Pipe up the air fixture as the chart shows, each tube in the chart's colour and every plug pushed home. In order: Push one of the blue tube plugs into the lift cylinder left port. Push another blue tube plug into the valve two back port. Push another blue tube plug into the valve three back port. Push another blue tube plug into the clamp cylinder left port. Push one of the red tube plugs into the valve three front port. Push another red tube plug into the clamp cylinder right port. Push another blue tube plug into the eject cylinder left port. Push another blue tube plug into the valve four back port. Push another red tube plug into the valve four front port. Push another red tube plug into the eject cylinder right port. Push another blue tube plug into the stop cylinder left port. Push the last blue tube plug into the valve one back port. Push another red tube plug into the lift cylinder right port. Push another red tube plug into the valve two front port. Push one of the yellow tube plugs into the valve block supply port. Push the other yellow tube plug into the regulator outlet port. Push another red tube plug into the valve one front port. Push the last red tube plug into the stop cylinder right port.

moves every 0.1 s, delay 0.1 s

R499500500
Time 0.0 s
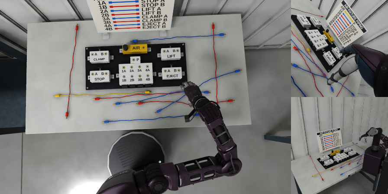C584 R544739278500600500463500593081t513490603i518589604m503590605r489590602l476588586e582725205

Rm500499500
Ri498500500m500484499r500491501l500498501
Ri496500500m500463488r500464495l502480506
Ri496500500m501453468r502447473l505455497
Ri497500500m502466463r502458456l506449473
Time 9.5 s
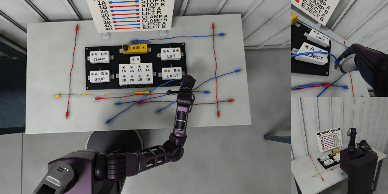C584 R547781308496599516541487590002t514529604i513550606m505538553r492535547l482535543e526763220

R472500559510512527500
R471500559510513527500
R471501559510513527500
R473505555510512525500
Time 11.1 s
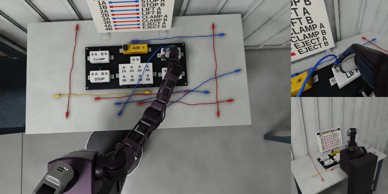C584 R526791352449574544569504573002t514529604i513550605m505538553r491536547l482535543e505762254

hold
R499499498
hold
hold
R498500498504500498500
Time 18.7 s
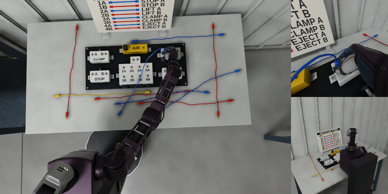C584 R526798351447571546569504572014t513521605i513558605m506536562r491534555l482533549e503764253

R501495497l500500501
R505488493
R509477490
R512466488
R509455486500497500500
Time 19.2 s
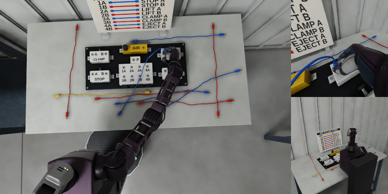C584 R528792349447571546569504572014t513521605i513558605m506536562r491534555l482533550e506764250

R503447483500493500500
R491449476501486499500
R477460467501478499500e519499480
R465479459501472499500e524501470
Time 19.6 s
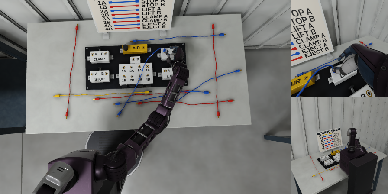C584 R528774342443571540560503580014t513521605i513558605m506536562r491534555l482533550e513763245

R459496455501469500500e527500463
R457507453501468500500e528497461
R456511453500468500500e525493463
R455512453500468500500e521492468
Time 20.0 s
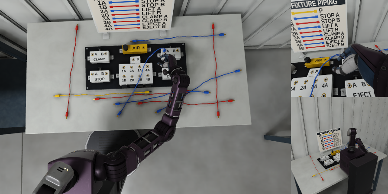C584 R513773325433572517526502597014t513521605i513558605m506536562r491534555l482533550e523762231

R455512453500469501500e517491474
R455512453501469501500e514492478
R456512453501469500500e511491483
R456513454501469500500e509491487
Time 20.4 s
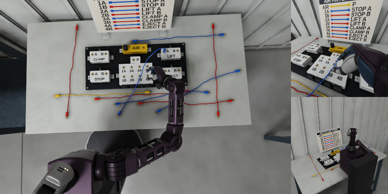C584 R496777306432573490487501599014t513521605i513558605m506536562r491534555l482533550e528759222

R455515454500469500500e508490492
R455518454500469500500e505493496
R456521455500469500500e503495501
R458526457501469500500e499500505
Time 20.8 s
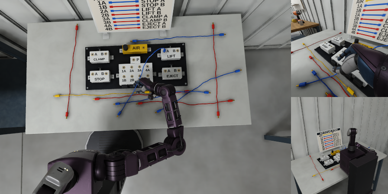C584 R480783288442573465449501586014t513521605i513558605m506536562r491534555l482533550e531756219

R459530458501469500500e497502510
R463535462501474500500e494506509
R470540468500483500500
R479539477500491500500
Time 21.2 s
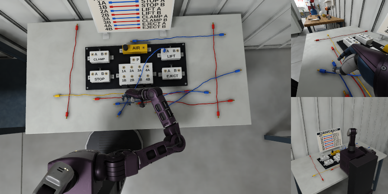C584 R466795272458574447421500562014t513521605i513558605m506536562r491534555l482533550e529758222

R487533486
R494521494
R497510498
hold
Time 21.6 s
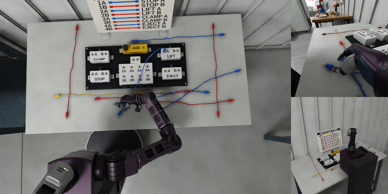C584 R462806267461574445418500558014t513521605i513558605m506536562r491534555l482533550e526763221

R499500500
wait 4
R499500501
hold
hold
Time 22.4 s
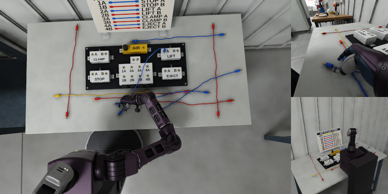C584 R462806268461574445418500558014t513521605i513558605m506536562r491534555l482533550e526763221

hold
R496504495
R493507489501501500500
R491510486501501499500
R492510486501501499500
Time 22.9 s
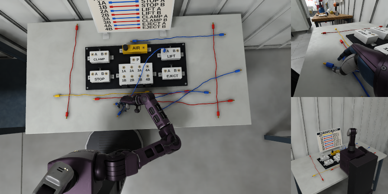C584 R460808265461574446419500558014t513521605i513558605m506536562r491534555l482533550e526763219

R494511490
R495510494
R497507497
hold
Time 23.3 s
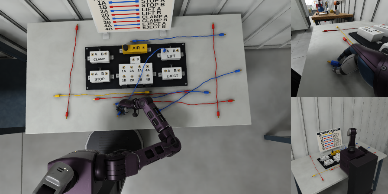C584 R458812262461575446419500559014t513521605i513558605m506536562r491534555l482533550e526764217

hold
Rt499500500
Rt499506500i500495500
hold
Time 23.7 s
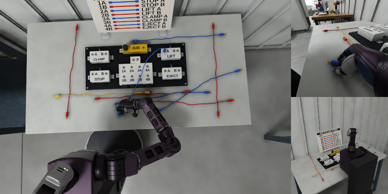C584 R458812262461575447419500559013t514522605i513558606m506536562r491534555l482533550e526764217

Rt499506500i500494500
Rt498506500i500494500
Rt498506500i500494500
Rt499507499i501493499
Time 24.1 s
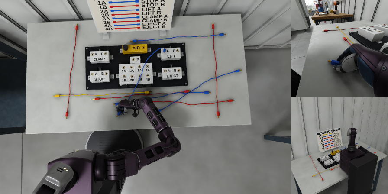C584 R458812262461575447419500559004t514528606i513553606m506536562r491534555l482533550e526764217

Rt499506498
Rt500513496i502487496m500500499r500500499l501500499
Rt500518493i503481493m500500497r500500497l501500498
Rt500520493i503479492
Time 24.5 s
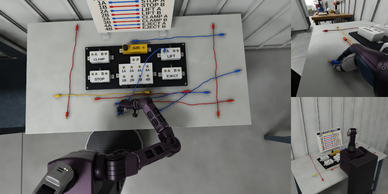C584 R458812262461575447419500559001t514530605i514551606m506536561r491534554l482533549e526764217

Rm500500497l501500498
R499501500t500519493i502480492m500500497r500500498l501500498
Rr500500498
Rm500500497r500500498l500500498
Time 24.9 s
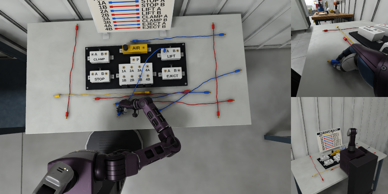C584 R458812262461575446419500559001t514530605i518551607m506536557r492534552l483533546e526764217

hold
R499500500t500520492i498479491m500500498r500500498l500500498
R500493502t501526488i499473487m500501498r500501498l500501498
R501483506t502527487i500472486r500501498
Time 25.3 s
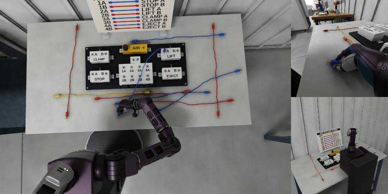C584 R458812262461575446419500559000t512531605i516551606m506537554r492534549l482533544e526764217

R502472511504500498500t503525489i501474488r500501498
R503465515510501495500t504518493i502481492m500501499l500501499
R505460522519501491500t503513496i501485495r500501499
R506457529527501487500
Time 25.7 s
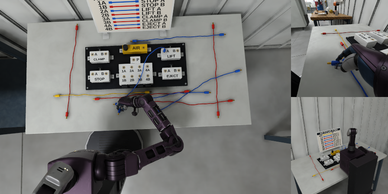C584 R460800268465583456420498559001t510531605i518551606m506538553r492535548l482535543e530758219

R507457535532501484500r500501499
R508460538534501483500t504514495
R509467542534501483500
R511475545534501483500
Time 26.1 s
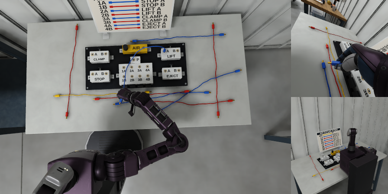C584 R464785283486599496419490558002t510530605i513551606m506538553r492536547l482535543e533750223

R511485549534501483500t503515495i503483494
R512492551535501483500t502518493i503481492
R512497552535501483500t502521492i503478491
R512500553535501483500t503523490i504476489
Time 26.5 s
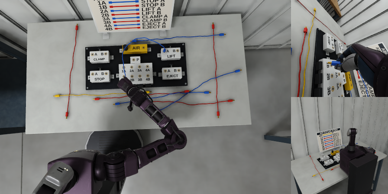C584 R470781304507591540417484553002t509530605i513550606m506538553r492536547l482535543e530754227

R512505550533501484500t504525489i504475488
R511510546531501485500t506527488i503473487
R509517537522501489500t509526489
R506523528513501493500t512526489i503475487
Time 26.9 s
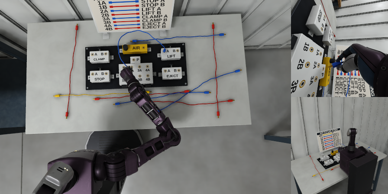C584 R475782323523567571414480547000t501532603i515547606m506538553r492536547l482535543e523763228

R504526516
R501526507t517525489i503478488
R500518501t518524491i503480490
Rt517517495i501487494
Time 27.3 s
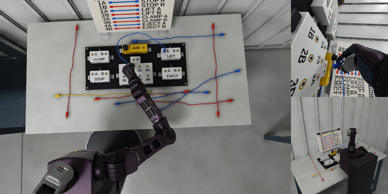C584 R476791327525563573414480546000t500532603i514546605m506538553r492536547l482535543e520767228

Rt517513497i501491496
hold
hold
R499500500t504516495i502486495
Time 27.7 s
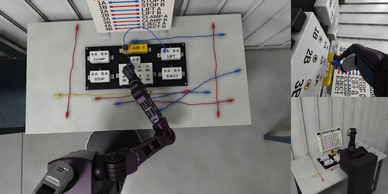C584 R476792327525563573414480546003t514529605i514551606m506538553r492536547l482535543e520767228

Rt500515495
hold
Rt499515495
hold
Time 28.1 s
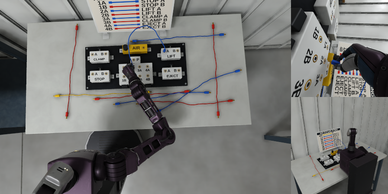C584 R476792327525563573414480546002t512530605i513551606m506538553r492536547l482535543e520767228

hold
hold
hold
hold
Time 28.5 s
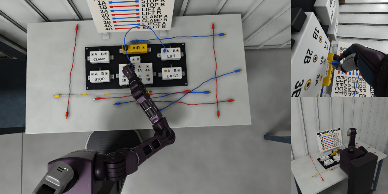C584 R476792327525563573414480546002t509530605i513551606m506538553r492536547l482535543e520767228

hold
hold
Rt502515495i502485495
hold
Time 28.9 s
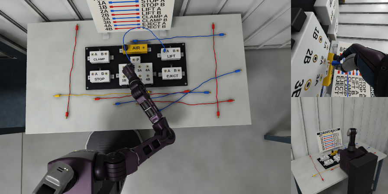C584 R476792327525563573414480546002t509530605i513551606m506538553r492536547l482535543e520767228

hold
hold
hold
hold
